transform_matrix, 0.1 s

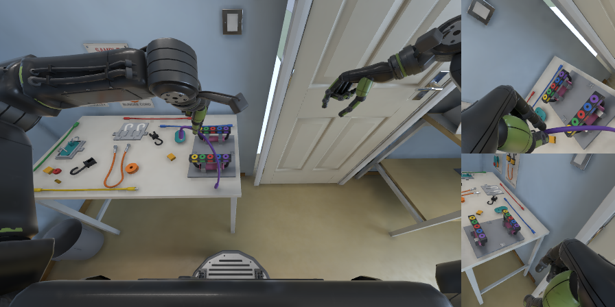R 500 -311 1121, -20 27 -94, 82 57 -1, 23, tips 15 21 124, 15 74 126, 6 43 74, -10 40 66, -22 39 59. L 436 93 1101, 5 24 -97, -98 18 -1, 0, tips 13 -35 126, 17 -51 126, 6 -44 68, -10 -42 60, -21 -41 55. Base. Head 0 50. Camera 100 -2 1387, 64 0 -77, 0 -100 0
right matrix: -0.532 0.824 -0.195 0.500 0.778 0.566 0.273 -0.311 0.336 -0.007 -0.942 1.121; gripper: 0.023; thumb: 0.015 0.021 0.124; index: 0.015 0.074 0.126; middle: 0.006 0.043 0.074; ring: -0.010 0.040 0.066; little: -0.022 0.039 0.059
left matrix: -0.169 -0.984 0.051 0.436 -0.954 0.177 0.241 0.093 -0.246 -0.008 -0.969 1.101; gripper: 0.000; thumb: 0.013 -0.035 0.126; index: 0.017 -0.051 0.126; middle: 0.006 -0.044 0.068; ring: -0.010 -0.042 0.060; little: -0.021 -0.041 0.055
base: 0.000 0.000 0.000
head: 0.001 0.872

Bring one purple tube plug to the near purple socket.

right matrix: -0.532 0.824 -0.196 0.500 0.778 0.567 0.273 -0.311 0.336 -0.007 -0.942 1.121; middle: 0.006 0.043 0.073; little: -0.021 0.039 0.059
left matrix: -0.169 -0.984 0.052 0.438 -0.955 0.176 0.240 0.102 -0.245 -0.009 -0.969 1.086; thumb: 0.016 -0.046 0.123; index: 0.018 -0.043 0.123; middle: 0.006 -0.044 0.067; ring: -0.010 -0.041 0.059
